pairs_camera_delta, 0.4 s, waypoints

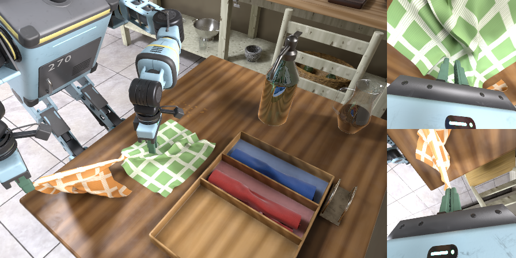R -365 123 628, 1 69 72, 63 56 -55, 1. L -126 56 894, -1 73 69, -12 68 -72, 14. Base. Camera 1446, 0 -71 -71

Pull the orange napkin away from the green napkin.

R: position x=+5 y=+8 z=+8 rotation rx=-1.0 ry=-0.1 rz=+1.0 grip=-1 | L: position x=+8 y=+7 z=+17 rotation rx=+1.7 ry=+0.6 rz=-0.9 grip=+1
